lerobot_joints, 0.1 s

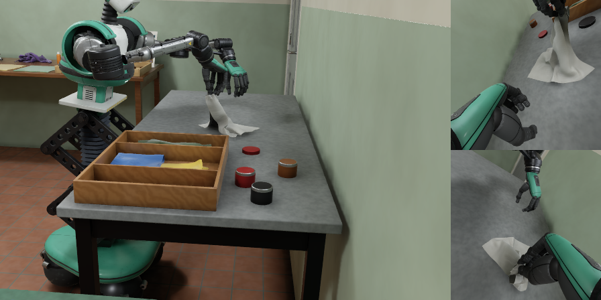R joints 92 64 -75 112 99 -63 -14, 484 -153 999, 1 0 -100, 50 87 1, 0, tips 16 39 125, 23 51 126, 4 49 125, -13 47 122, -28 49 109. L joints 80 51 -68 103 81 -62 -2, 542 117 945, 0 0 -100, -64 77 0, 37, tips 15 -21 124, 21 -73 125, 4 -73 125, -12 -74 122, -28 -75 110. Torso joints 227. Base. Camera 685 -1802 1325, -8 95 -32, 99 10 3
{"right_j1.pos": 92.2, "right_j2.pos": 64.2, "right_j3.pos": -74.6, "right_j4.pos": 112.2, "right_j5.pos": 99.5, "right_j6.pos": -63.5, "right_j7.pos": -13.8, "right_grip.pos": 0, "right_thumb_x.pos": 15.7, "right_thumb_y.pos": 39.4, "right_thumb_z.pos": 124.7, "right_index_x.pos": 22.6, "right_index_y.pos": 50.8, "right_index_z.pos": 125.8, "right_middle_x.pos": 4.3, "right_middle_y.pos": 48.8, "right_middle_z.pos": 124.6, "right_ring_x.pos": -12.7, "right_ring_y.pos": 46.8, "right_ring_z.pos": 121.9, "right_little_x.pos": -28.1, "right_little_y.pos": 49.2, "right_little_z.pos": 109.5, "left_j1.pos": 80.1, "left_j2.pos": 51.1, "left_j3.pos": -68.2, "left_j4.pos": 102.6, "left_j5.pos": 81.5, "left_j6.pos": -62.3, "left_j7.pos": -1.9, "left_grip.pos": 39, "left_thumb_x.pos": 15.1, "left_thumb_y.pos": -20.7, "left_thumb_z.pos": 124.4, "left_index_x.pos": 21.1, "left_index_y.pos": -73.0, "left_index_z.pos": 125.1, "left_middle_x.pos": 4.1, "left_middle_y.pos": -73.1, "left_middle_z.pos": 125.0, "left_ring_x.pos": -12.3, "left_ring_y.pos": -73.7, "left_ring_z.pos": 121.6, "left_little_x.pos": -27.8, "left_little_y.pos": -75.4, "left_little_z.pos": 109.6, "t1.pos": 226.9, "forward.pos": 0.0, "left.pos": 0.0, "turn_left.pos": 0.0}

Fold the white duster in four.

{"right_j1.pos": 90.6, "right_j2.pos": 66.4, "right_j3.pos": -74.5, "right_j4.pos": 112.0, "right_j5.pos": 101.0, "right_j6.pos": -63.0, "right_j7.pos": -17.8, "right_grip.pos": 0, "right_thumb_x.pos": 19.1, "right_thumb_y.pos": 72.6, "right_thumb_z.pos": 108.2, "right_index_x.pos": 18.4, "right_index_y.pos": 30.8, "right_index_z.pos": 116.8, "right_middle_x.pos": 5.1, "right_middle_y.pos": 42.0, "right_middle_z.pos": 120.7, "right_ring_x.pos": -12.7, "right_ring_y.pos": 46.8, "right_ring_z.pos": 122.0, "right_little_x.pos": -28.0, "right_little_y.pos": 49.2, "right_little_z.pos": 109.5, "left_j1.pos": 80.6, "left_j2.pos": 50.8, "left_j3.pos": -70.4, "left_j4.pos": 107.0, "left_j5.pos": 79.6, "left_j6.pos": -61.4, "left_j7.pos": 2.1, "left_grip.pos": 39, "left_thumb_x.pos": 15.2, "left_thumb_y.pos": -20.8, "left_thumb_z.pos": 124.4, "left_index_x.pos": 21.1, "left_index_y.pos": -72.8, "left_index_z.pos": 125.1, "left_middle_x.pos": 4.1, "left_middle_y.pos": -73.0, "left_middle_z.pos": 125.0, "left_ring_x.pos": -12.3, "left_ring_y.pos": -73.7, "left_ring_z.pos": 121.6, "left_little_x.pos": -27.9, "left_little_y.pos": -75.6, "left_little_z.pos": 109.6, "t1.pos": 227.1, "forward.pos": 0.0, "left.pos": 0.0, "turn_left.pos": 0.0}
